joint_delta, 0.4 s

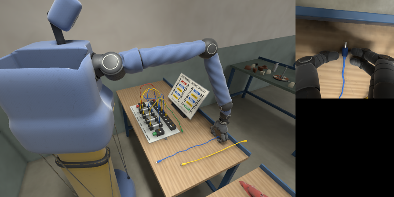R joints -45 104 -58 81 14 18 -100, 96 -1009 852, -1 0 -100, -93 -37 1, 29, tips 0 -27 159, 15 25 160, -15 25 160. Torso joints 923. Base. Camera -722 -424 1847, 82 -1 -57, -3 -100 -2

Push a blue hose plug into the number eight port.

R498494507494494502496500t500500500i500500500m500500500 B500500500
